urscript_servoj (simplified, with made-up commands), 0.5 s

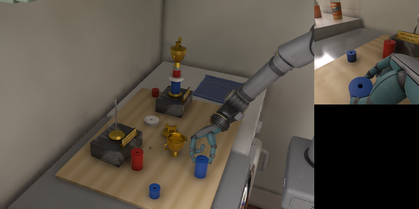R joints -28 21 -24 129 99 52 -80, 421 192 70, -24 66 -71, 94 34 0, 20, tips 13 16 104, 14 61 105, 6 37 58. Torso joints 535. Base. Camera 279 936 702, 31 -80 -52, -92 -38 4
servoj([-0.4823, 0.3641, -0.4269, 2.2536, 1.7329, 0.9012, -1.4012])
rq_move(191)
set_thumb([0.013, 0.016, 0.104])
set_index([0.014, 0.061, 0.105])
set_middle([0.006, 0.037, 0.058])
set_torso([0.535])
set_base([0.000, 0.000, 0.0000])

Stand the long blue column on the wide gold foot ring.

servoj([-0.4943, 0.2926, -0.4638, 1.9901, 1.4828, 0.8158, -0.9459])
rq_move(238)
set_thumb([0.014, 0.029, 0.101])
set_index([0.015, 0.048, 0.102])
set_middle([0.006, 0.037, 0.055])
set_base([0.000, 0.000, 0.0001])
